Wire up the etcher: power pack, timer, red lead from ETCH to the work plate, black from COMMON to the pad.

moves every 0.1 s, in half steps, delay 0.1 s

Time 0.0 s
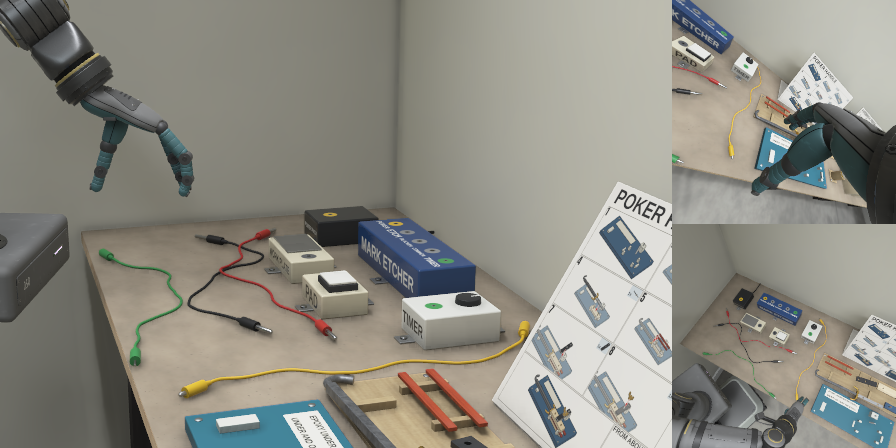C516 R447575557500600500600500496080t513490603i518589604m503590605e375514617

hold
R502494501
R502480501e500482500
R502462501e500464500
R500444500e500448500
R500438500e500444500
R500438500e500444500
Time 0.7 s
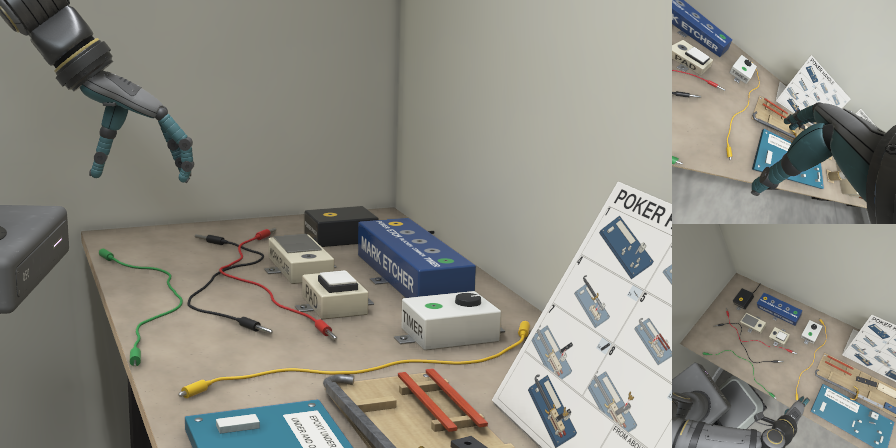C516 R447571557500600500600500496080t513490603i518589604m503590605e375510617

R502448501e501446498
R502464499e501454498
hold
hold
R500500500
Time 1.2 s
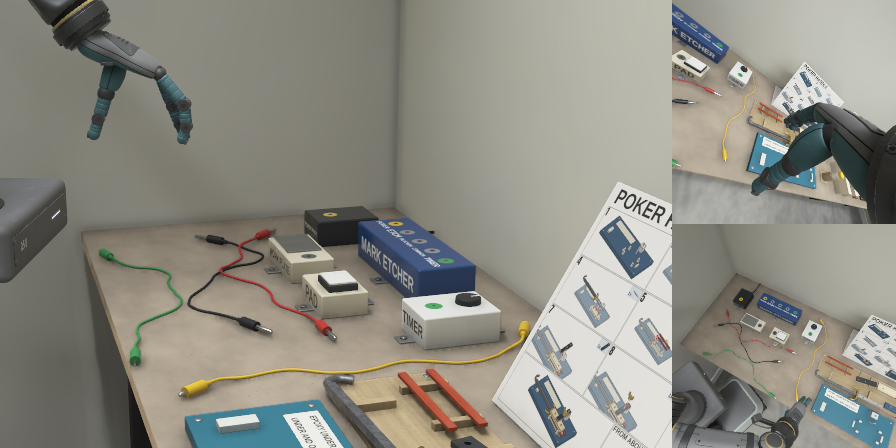C516 R447560557500600500600500496080t513490603i518589604m503590605e375500616

hold
hold
hold
hold
B504495502
B512487506
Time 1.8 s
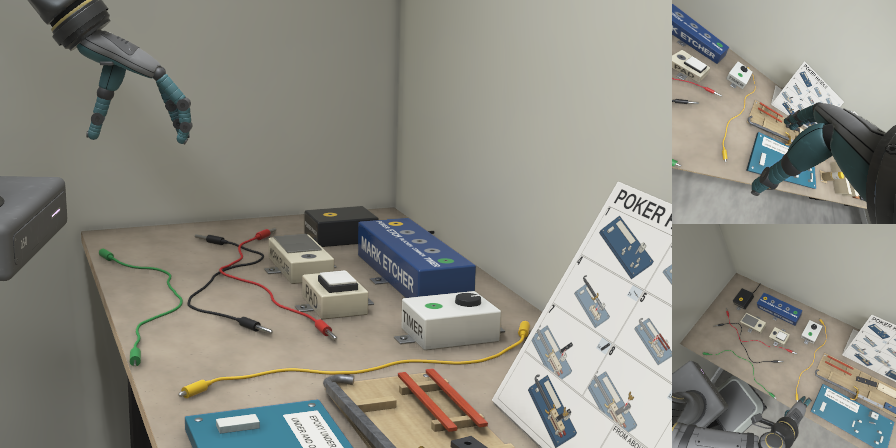C516 R447560557500600500600500496080t513490603i518589604m503590605e375500617

B522478511
B531469515
B538462519
B543457522
B547453524
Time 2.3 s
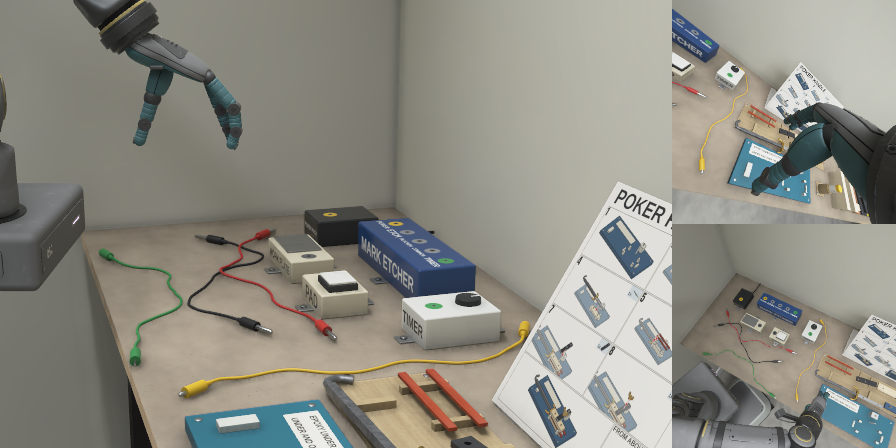C516 R464560547500600500600500501080t513490603i518589604m503590605e387500605

B549451525
B549451524
B546454523
B542458521
B536464518
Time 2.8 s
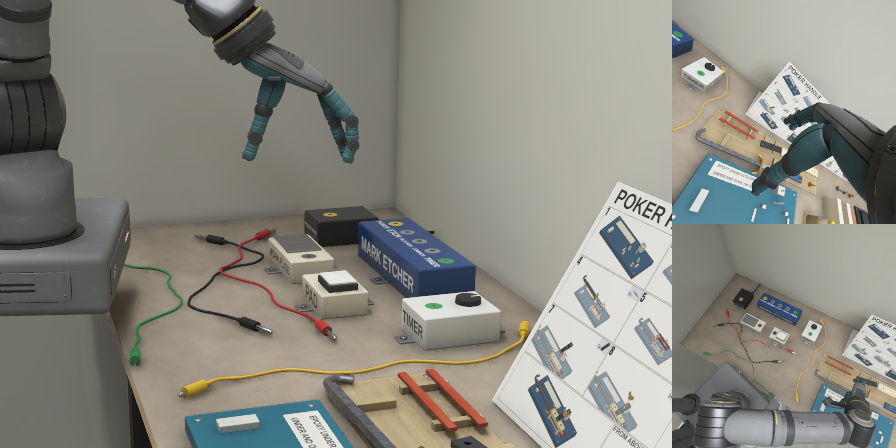C516 R494560532500600500600500510080t513490603i518589604m503590605e413500584

B529471515
B520480510
B511489506
hold
hold
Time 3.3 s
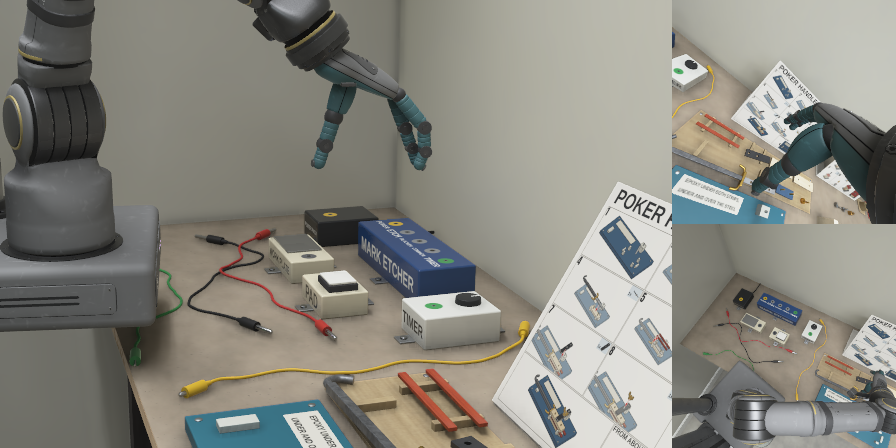C516 R509560526500600500599500513080t513490603i518589604m503590605e428500573

hold
hold
hold
hold
Ri499500500m500493500
Ri497500500m500474495
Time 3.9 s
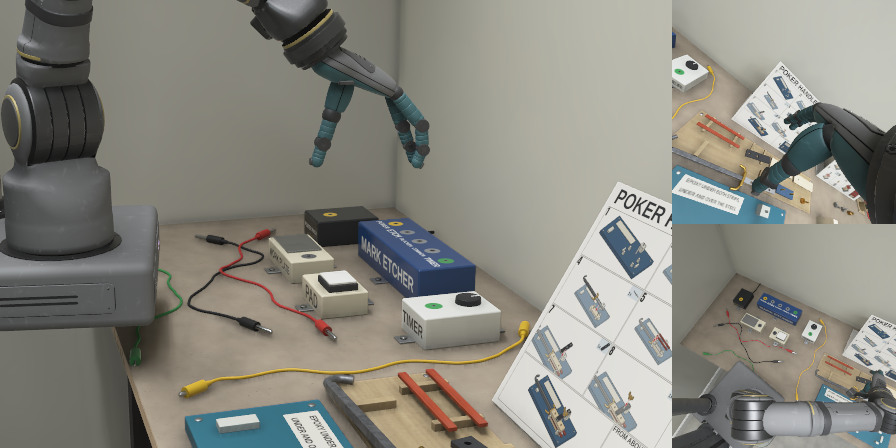C516 R509560527500600500599500513080t513490603i518589604m503590605e428500573

Ri496500500m501455478
Ri496500500m502457461
Rm501474464
Rm500492482
Rm501498492
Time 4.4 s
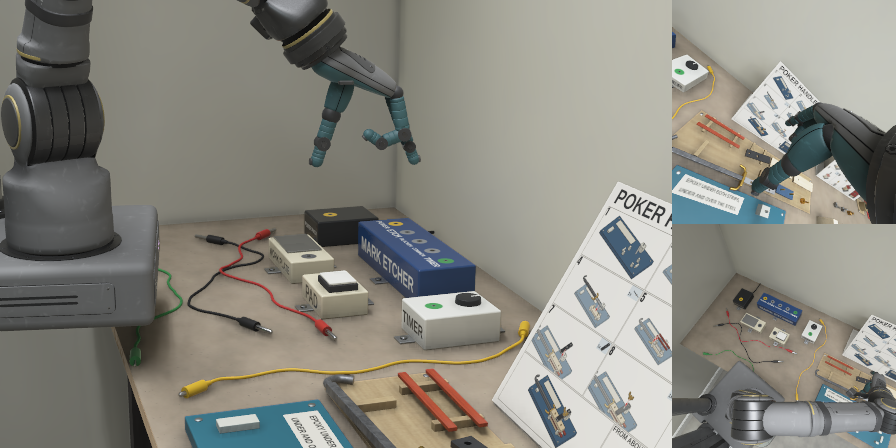C516 R509560527500600500599500513061t513490603i513588604m505538571e428500573

hold
R503502503t500503501i500497501
R514508518499502502500t500508501i500492498m500500499
R529520539499504502500t500511497i500488493
R546538562500510506500t500512492i500488488
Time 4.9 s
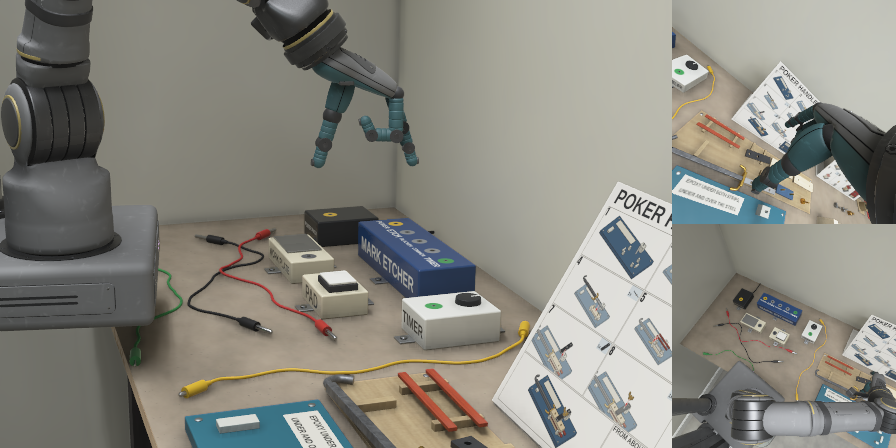C516 R509560527500600500599500513058t513491604i513586605m506536563e428500574

R556554577500514508500t500511487i500490488
R565568585501518511500t500510489i500497494
R569576590501518511500t500504494i500497497
R571580591501520511500t500503497i500498499
R571582591502518509500t500502500
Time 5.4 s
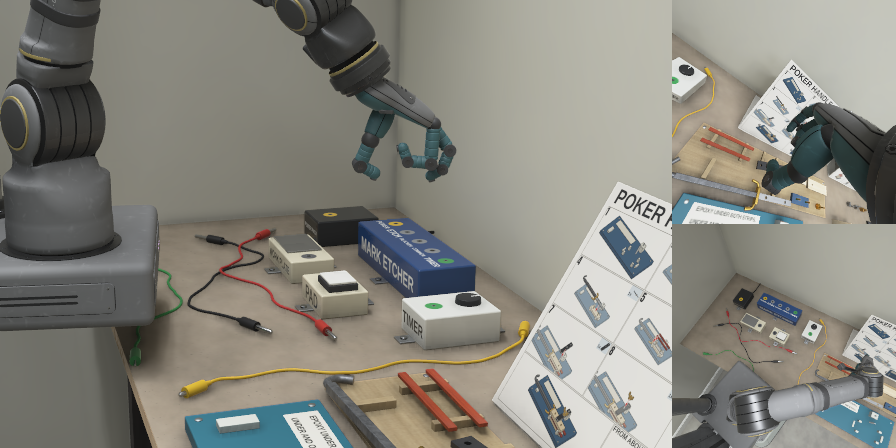C516 R520571542494600501600506504030t513510592i513569592m505536563e432500575

R571580591502518507500t500509499i501491498m500500498
R573580591504518507500t500503499i500498499m500500499
R573578591505518505500t500499499i500502500m500500501
R573576591505516503500m500500501
R573574591506516500500
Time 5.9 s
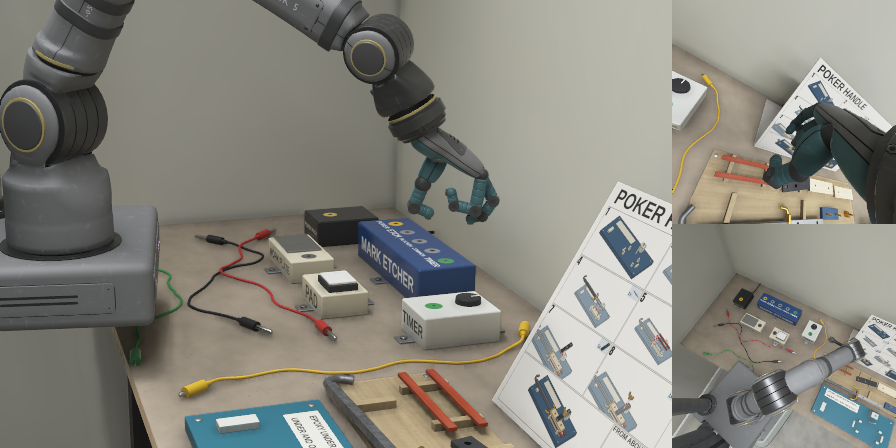C516 R535588561488599504599513491024t513514590i513565591m505536562e446505576

R573574593507516498500
R573574593505518495500
R571574593506518493500
R571572593505518489500
R571572593505520487500
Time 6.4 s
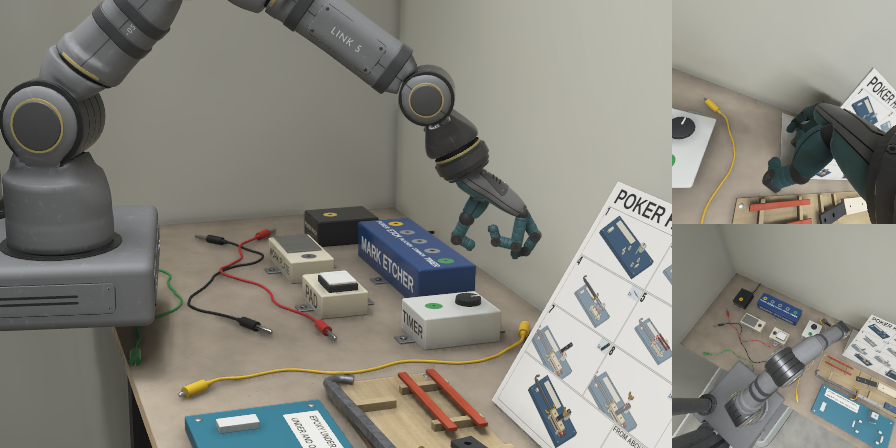C516 R550603580489599510597513480028t513512590i513567591m505537562e461515584

R569574592506520485500
R567574590506520483500
R560572580506518483500
R551568567504516485500
R537564547503512488500
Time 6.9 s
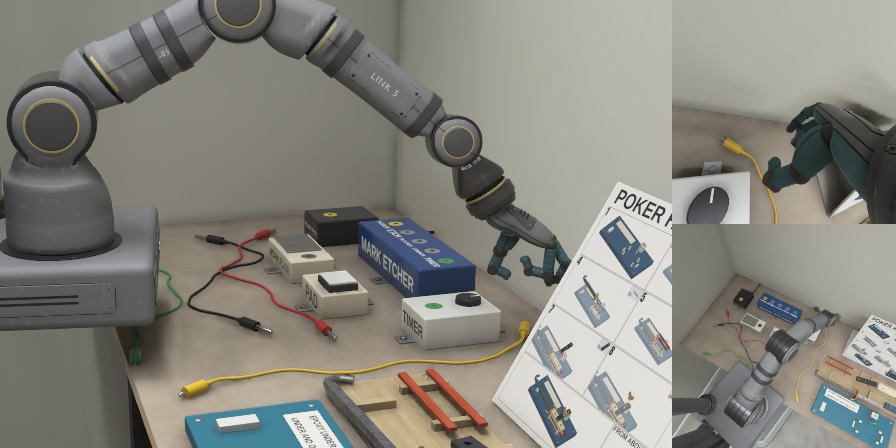C516 R564617598499599514595506468028t513512590i513567591m505537562e472531599

R525554529
R513534514
R505516503
hold
hold
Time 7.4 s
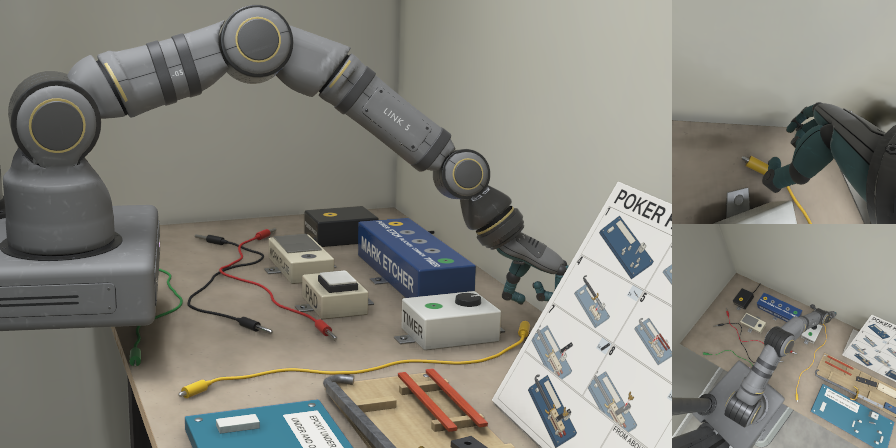C516 R570629606506599516592501462028t513512590i513567591m505537562e475542605

hold
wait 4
R491510502500502500500
R486524505
R484538504501502498500
R487542501501502498500
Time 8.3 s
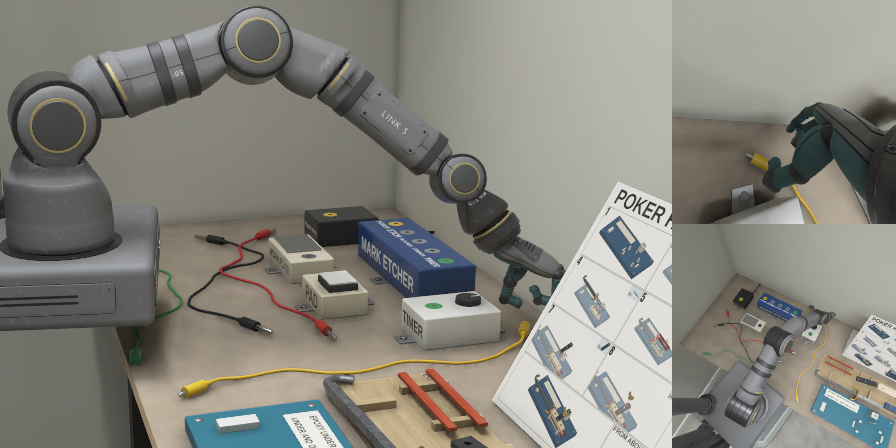C516 R569631607506599516592500461028t513512590i513567591m505537562e475542606

R494540500
R496532501
hold
hold
R501502498
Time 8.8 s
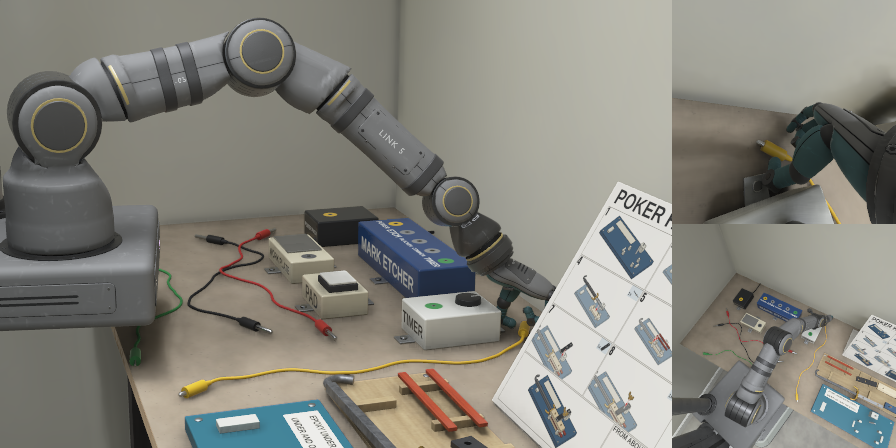C516 R568638607507598516592500460028t513512590i513567591m505537562e476546608

hold
hold
hold
R505500497511500497500t500504500i500495500
R507502496522500493500
R510504492534498488500i500495500
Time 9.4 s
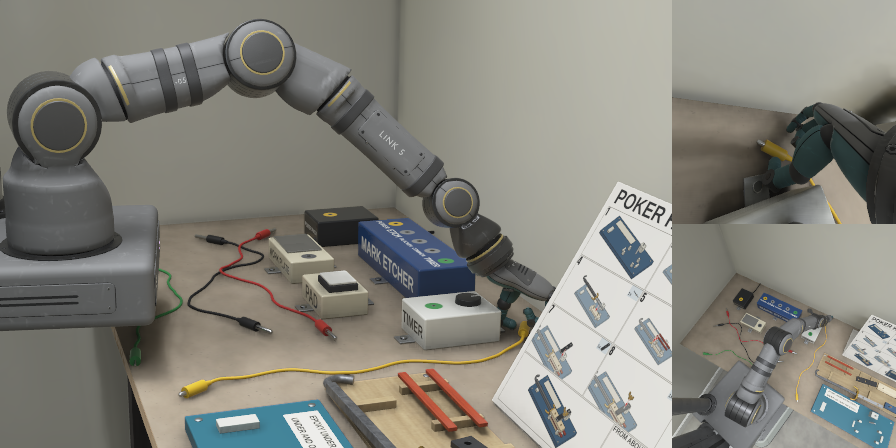C516 R568638607508598517592500460027t513512590i513566591m505537562e476546608

R510504492539498485500t501503500i501495500
R510502494539498483500i501495500
R507502498533498486500
R504500499523498490500t500502500
Rt500503500
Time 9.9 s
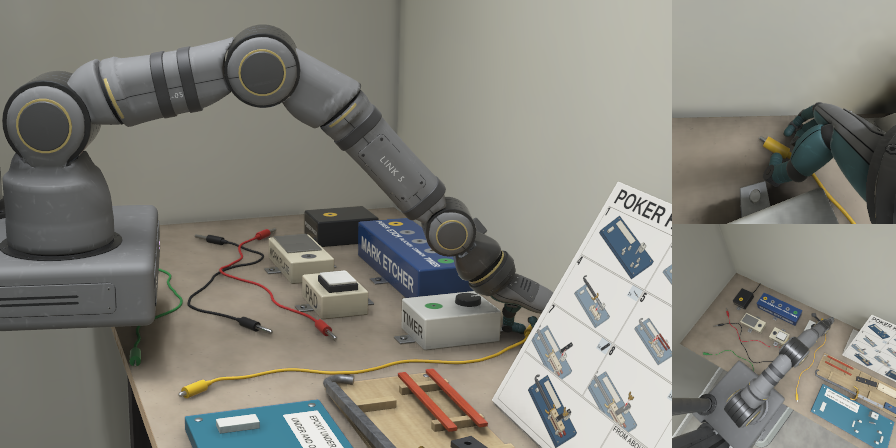C516 R570639607515591538592501461018t514517590i514559591m505537562e479546589

Rt500501500i500498500
Rt500505498i500494498m500500498
Rt500501500i500499500m499500500
Ri499502501m500500501
Ri499504501m500500501
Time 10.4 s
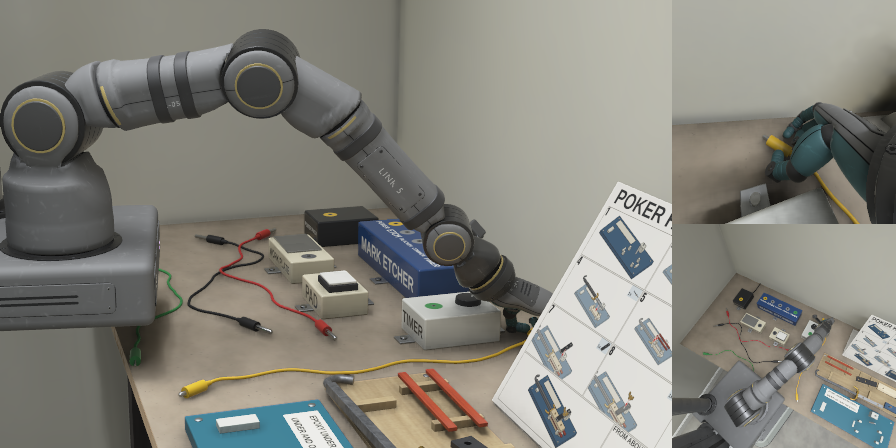C516 R571639607518587545593500462011t514521589i515554590m505536561e479547584

hold
Ri500501500
R499500498
R499502498
hold
R500500500
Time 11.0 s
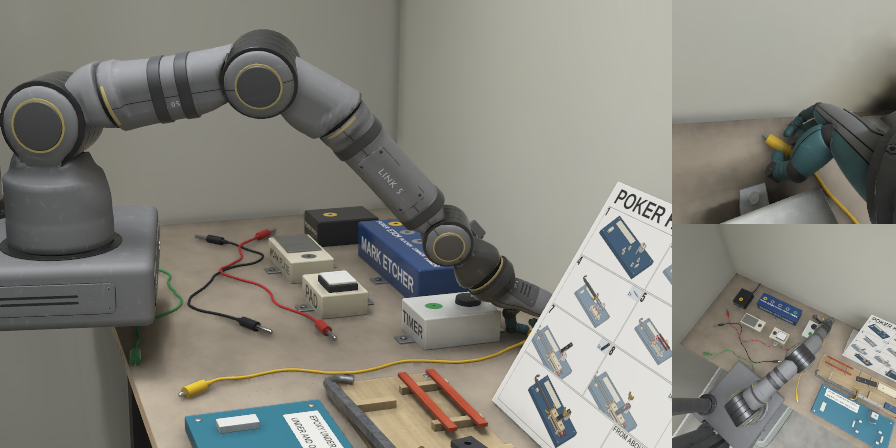C516 R570639607518587545593500462014t514520590i514558591m505536562e479547584

hold
hold
R500500500
R500502500
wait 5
R500502500
hold
hold
R499502498t501503500i500498500
Rt501505500i501495500
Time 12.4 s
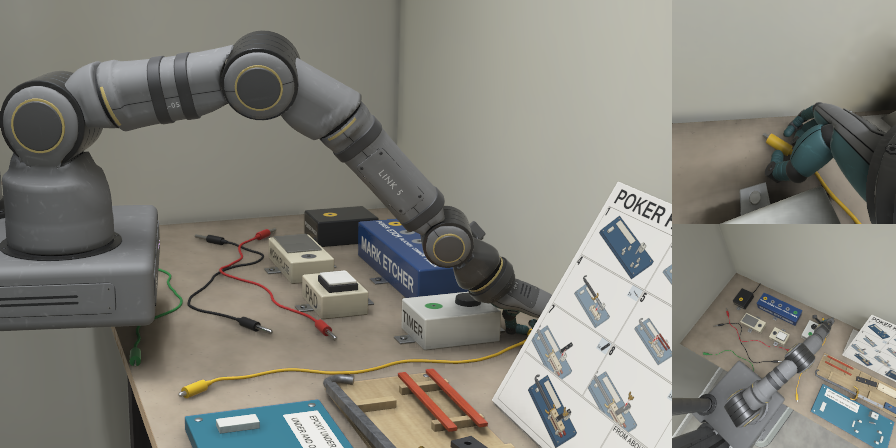C516 R570640607518587545593500462014t514520590i514558591m505536562e479548584

hold
Ri500496500
Rt499498500i500496500
Rt499497500i500496500
Ri500496500
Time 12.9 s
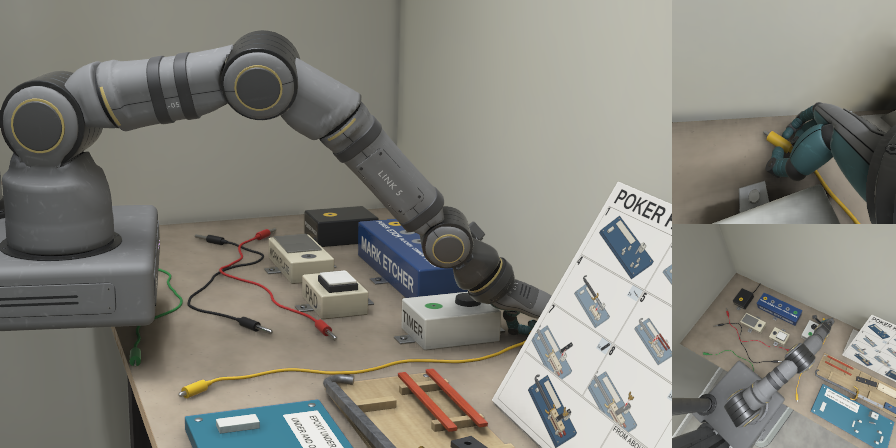C516 R570640607518587545593500462008t515524590i515553591m505536562e479548584

Ri500496500
Ri500496500
Ri500496500
Ri500496500
R500500500t499501500i500499500
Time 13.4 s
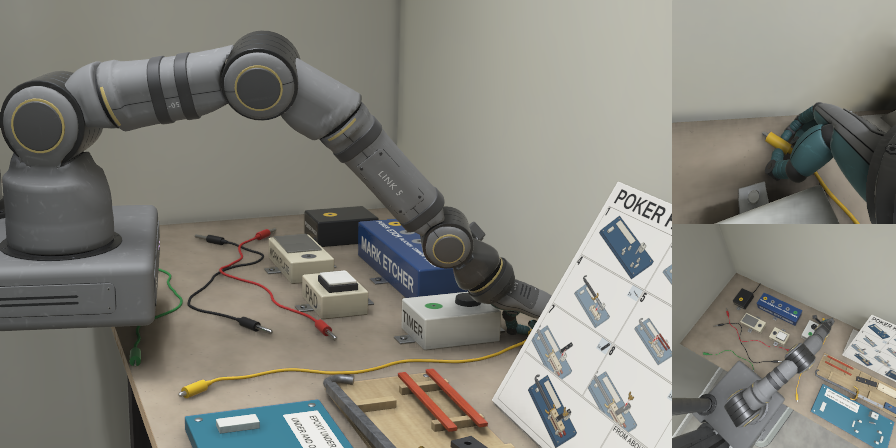C516 R570640607518587545593500462007t515522590i515547591m505536562e479548583

Rt500509498i501494496m500500498
Rt501515494i503488491m500500497
Rt502518492i504485489
Rt501512494i502488492m500500497
Rt501509497i502490495
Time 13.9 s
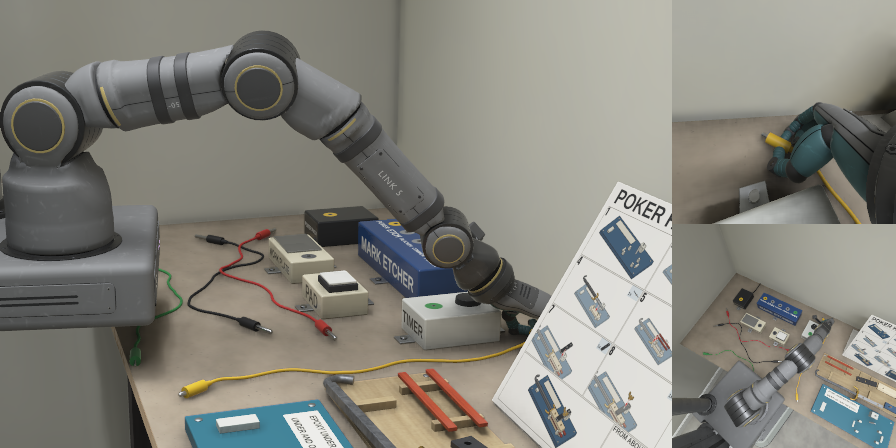C516 R570640607518587545593501462003t515526589i516546591m505536560e479548584

Rt500506498i501492496m500500497
hold
R499486504t501506497m500500497
R497464510
R485436517499500502500
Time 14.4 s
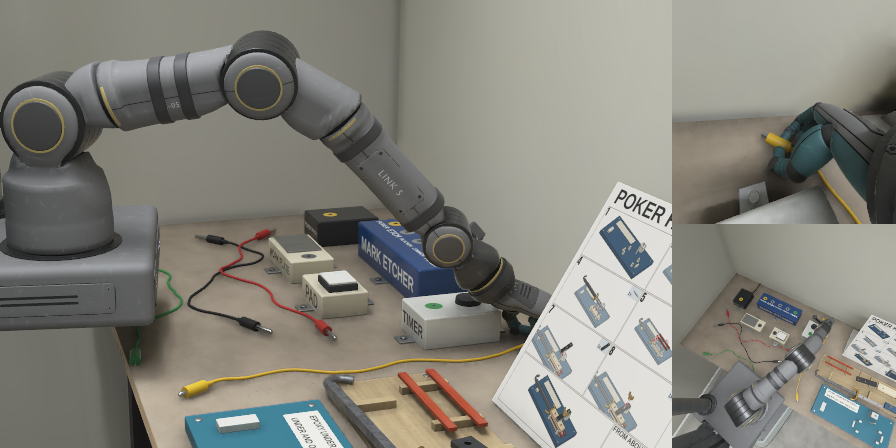C516 R570640607518587545593501462003t515526590i515547592m505537556e479548584

R463416521497500503500i502491495m500501498
R438406525493498513500
R417404526486496523500t501507497i502490495
R404406527479492534500t501509495i501488493
R397408529475488539500t501511495i502487492
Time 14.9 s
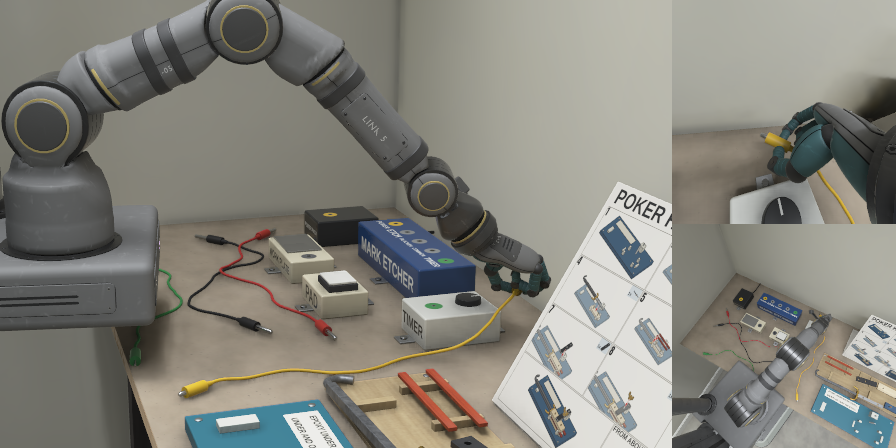C516 R562624611513590542593504463003t515526590i517547592m505537553e473530590

R393410530475484541500t501513493i503486490
R392414532474482543500t502514492i504484489
R393416536473480540500t502516491i504483488
R394416541473478539500
R395418547474476535500
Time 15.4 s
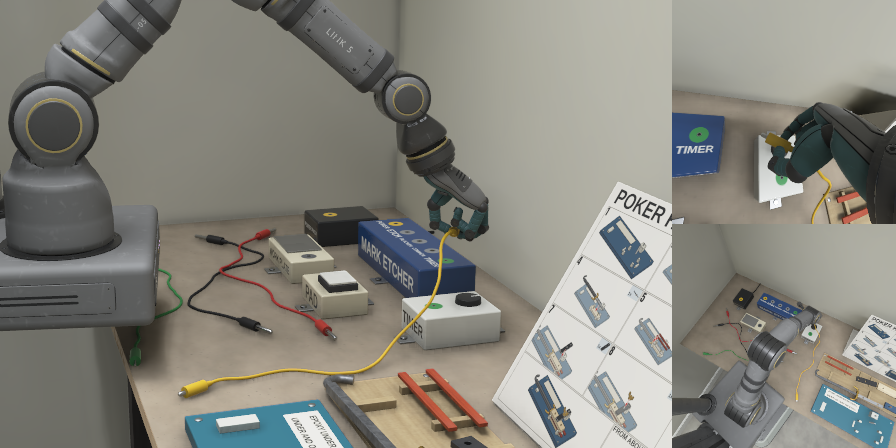C516 R539606617484595526592524470003t515526590i516546592m505537553e457513600

R396418551473472530500
R396422558475470524500
R397424562475468518500
R397428568474466514500
R397430577473464509500
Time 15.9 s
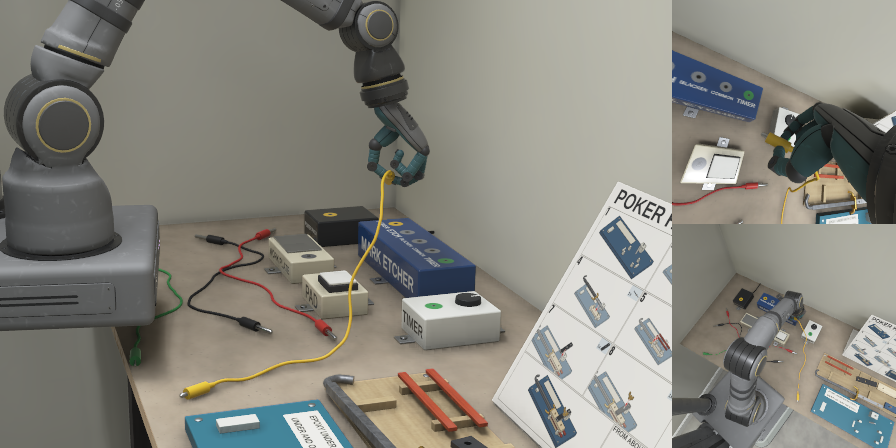C516 R517590628463593504591537482003t515526590i516546592m505537553e443504602

R399436585472462503500
R402442592472460497500
R405452601473458491500
R412462609472454487500
R423476620474454483500
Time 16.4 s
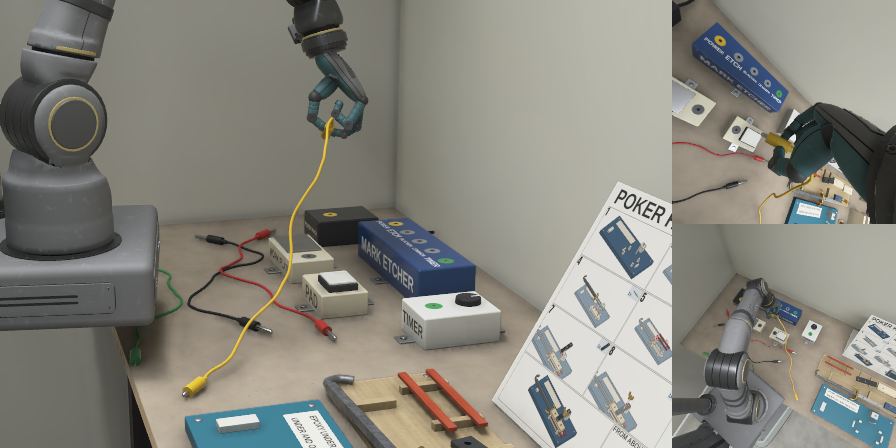C516 R498578642463590478593537498003t515526590i516546592m505537553e433501604

R434490627473452478500
R448508635473452476500t502513493i504485489
R462524637474450473500t501509496i502488493m500501499
R481540636475448469500t501506497i502490494
R495552631476448467500t501508496i502489493
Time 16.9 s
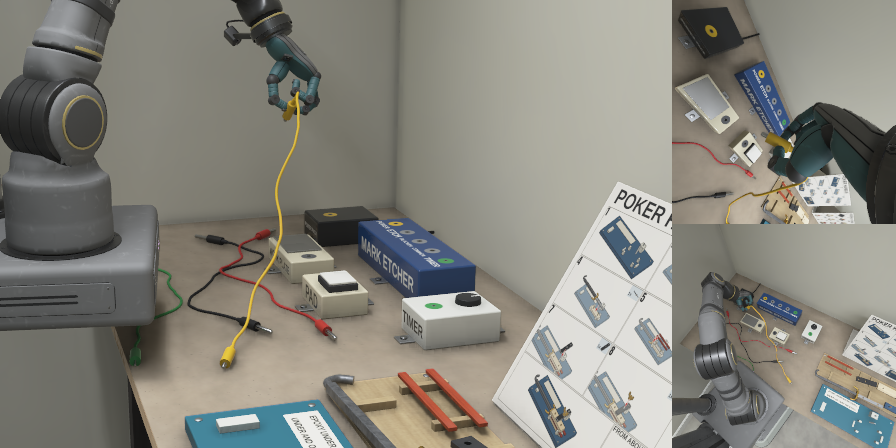C516 R484575670491586450593525526003t515526590i516546592m505538553e432505617

R509564624479446463500t501511494i502487491
R521572619479446461500t501513493i502485490
R531580611480446460500t502514493i503484489
R539586605480446460500t502516491i504483487
R543592598478446457500
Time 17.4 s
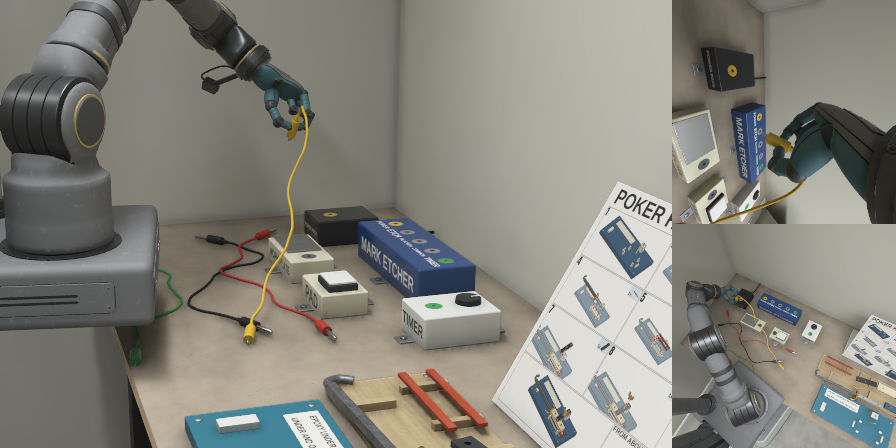C516 R486586694529575440584511554003t515526590i516546592m505538552e432521637

R549596589479446455500i504483488
R548596579481450456500
R549592566484456459500
R541582550487468470500
R531568533492480481500
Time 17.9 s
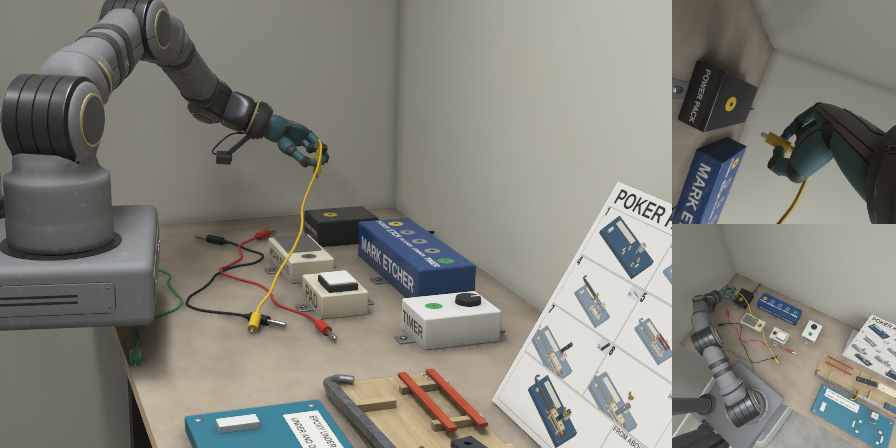C516 R497606715572548450558498581003t515526590i516546592m505538552e430544650

R521546516
R513526505
Rt501511495i503487491
Rt500506497i502490494
Ri502491495
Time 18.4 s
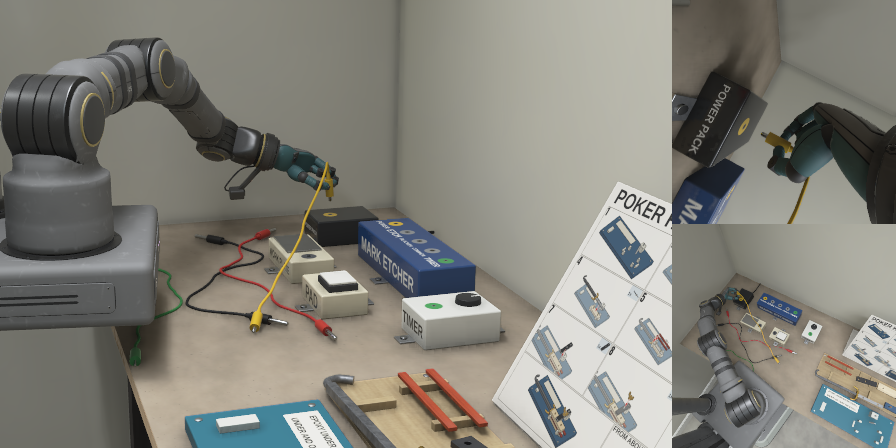C516 R501615720580540455551497586003t515526590i516546592m505538552e431557652

hold
hold
hold
R502496499
hold
hold
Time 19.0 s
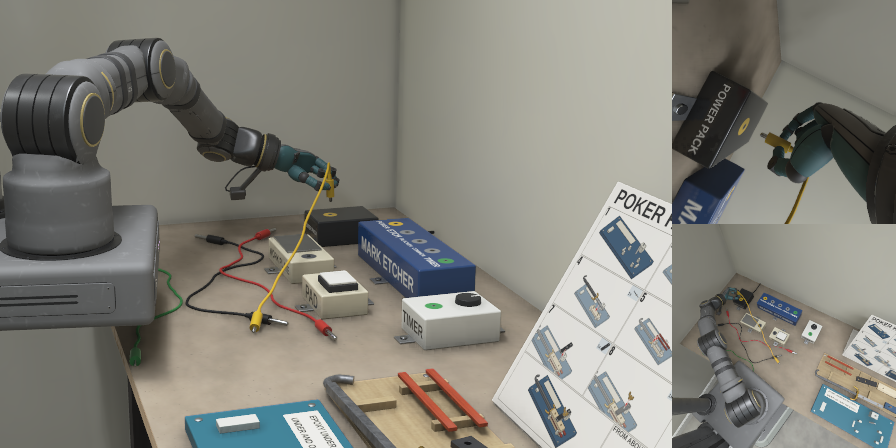C516 R501615720580540455551497586004t515526590i516546592m505538552e431556652

hold
R501506496501500504500
R502514494502500509500
R502518494504500509500
R501520496502500507500
R501518496501500504500
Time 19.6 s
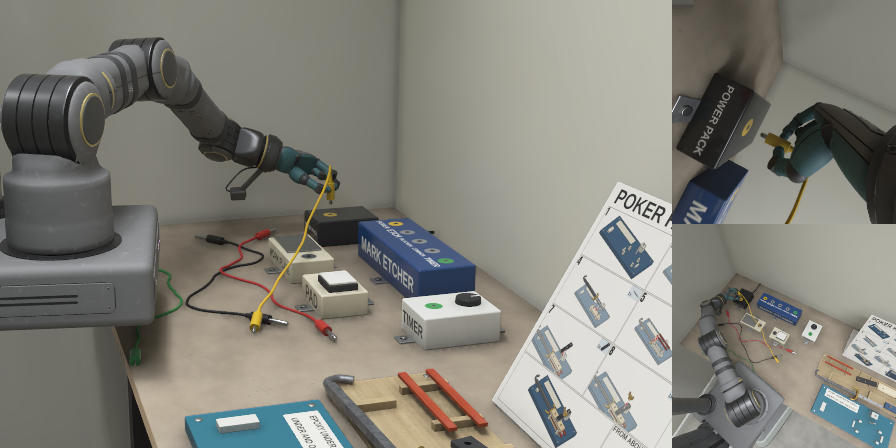C516 R501617720578543455551498586004t515526590i516546592m505538552e432556652

R501518498
R501516498
R501518498
R501516498
R501516498
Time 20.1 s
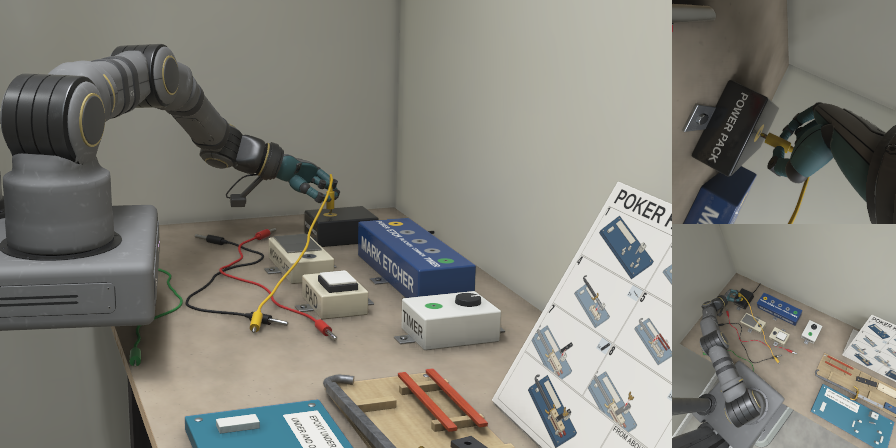C516 R501621720577545455551498586004t515526590i516546592m505538552e432559652

Rt502507497i501490494
R501510496t503509496i502488492
Rt503510495i502486491
Rt503512494i502485489
Rt503514493i503484489
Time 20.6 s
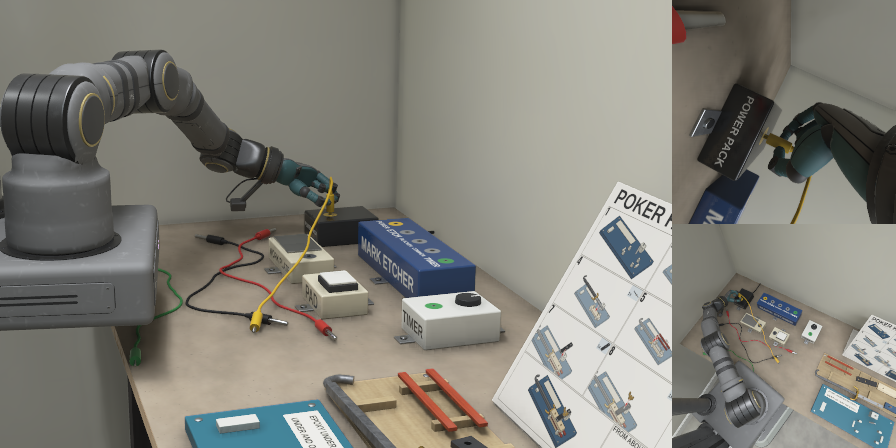C516 R501622720577545455551498586004t514526590i516546592m505538552e432561652

Rt503516492i504483488
hold
R501508498i504483487
R501510498
R499514496
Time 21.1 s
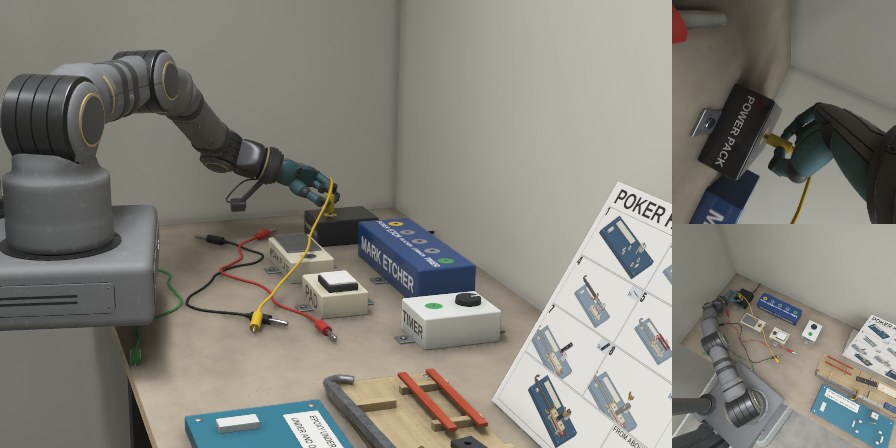C516 R501622720577545455551498586003t514526590i516546591m505538552e432561652

R499516496
R499520496
R501522496
R501524496
R502522494
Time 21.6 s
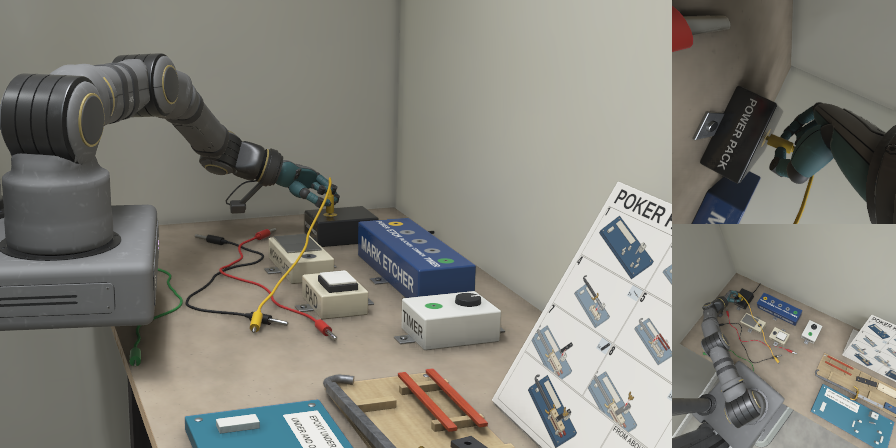C516 R501624720578545456551497586003t513527590i516546591m505538552e432562652

R499518496
Rt506516492i504483488
Rt504516491
hold
hold
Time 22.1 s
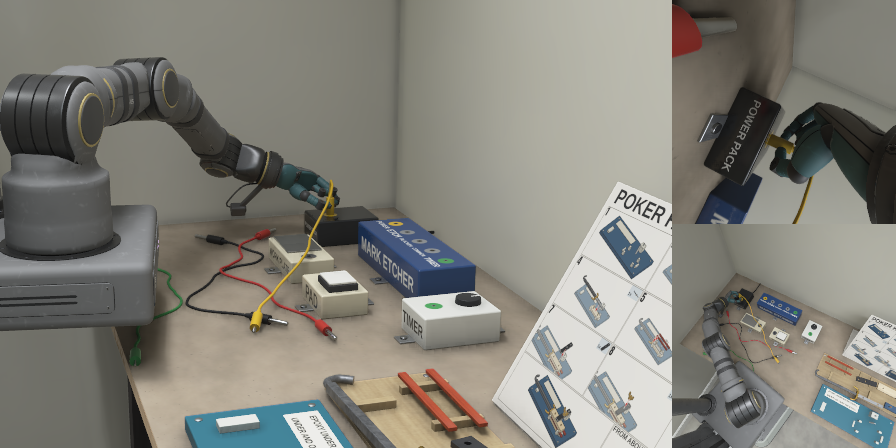C516 R501624720578545456551497586003t512527589i516546591m505538552e432563652

R501508496t502509496i502490495
R501500498t501500500i500499500
R501498498t501499500i500501500
R500492500t500498500
R491478504t500497500i500501499
R477458508499500502500t500497500i500502499
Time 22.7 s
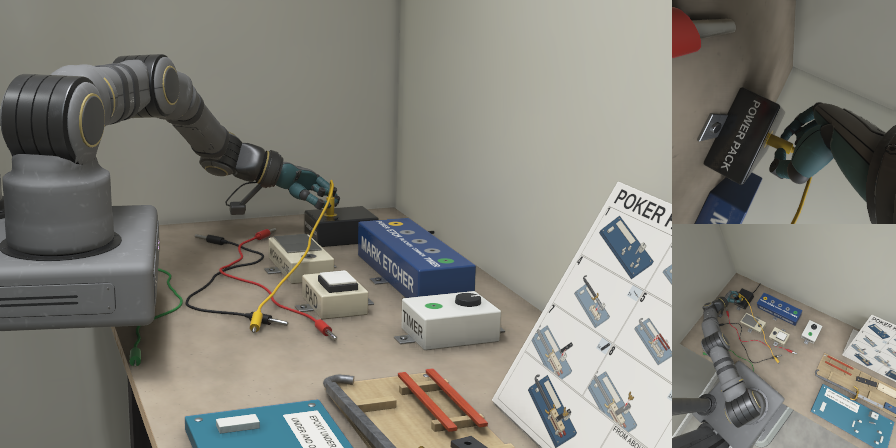C516 R501624720577545455551498586006t512525590i515548592m505538552e432562652

R464430511494500507500t500491500i498511499m500499504
R461408506486498515500t500488501i498516500m500499505e500422492
R466398487474498526500t500489500i498516500m500500505
R475398462465496538500t500494500i499509500m500500505
R480408433460494550500t501499500m500500504
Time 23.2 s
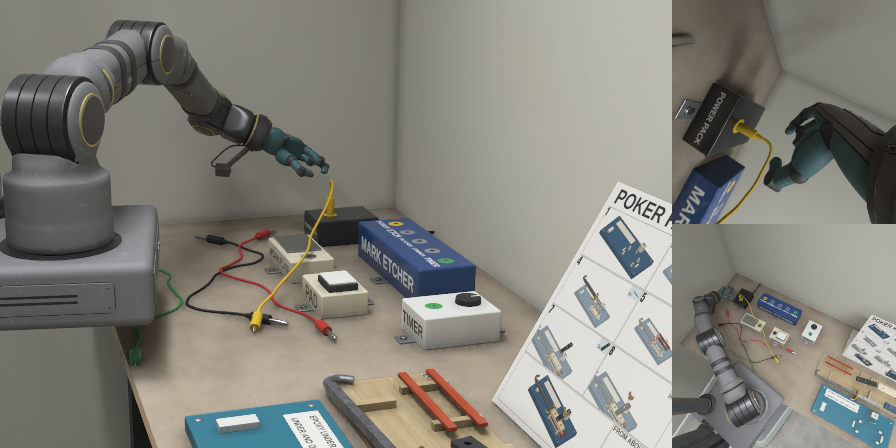C516 R494609721573548452549511586027t512512591i513565591m505538557e431550651

R485420407459490555500i500501500m500499504
R488440387458484559500
R489458375460478560500
R488476373462472558500m500500501
R487490375466470557500
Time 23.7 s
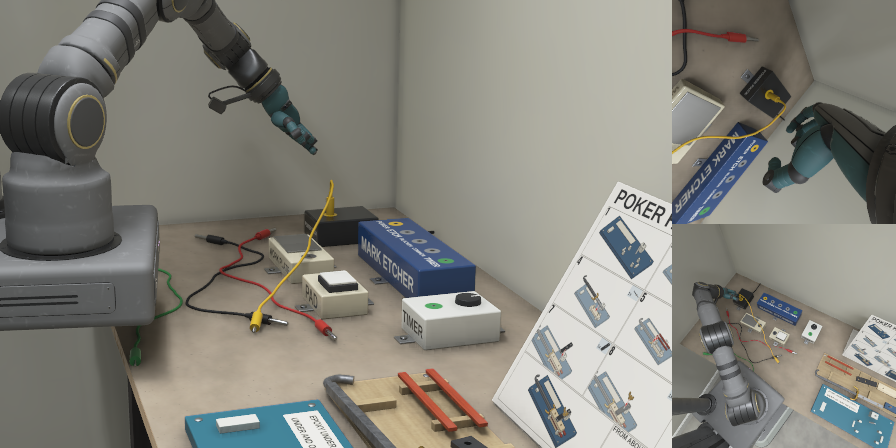C516 R490595701558558443528551581027t513512591i513567591m505537562e439525637

R486500381469466556500
R487508385471464555500
R486512389474462553500
R485518391478460552500
R484522395480458553500
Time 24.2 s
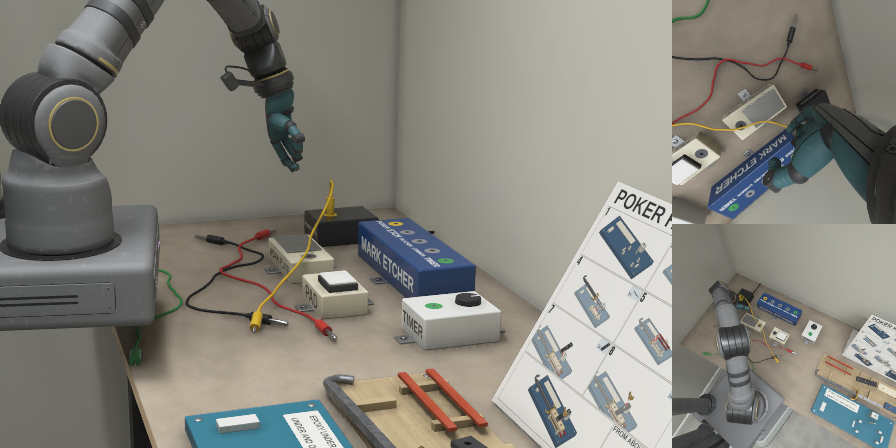C516 R487596677549567444484570570027t513512591i513567591m505537562e446514620

R484526395482458553500
R485530393483456556500
R483536390485456556500e542506443
R482542388491454558500
R480548387495456559500
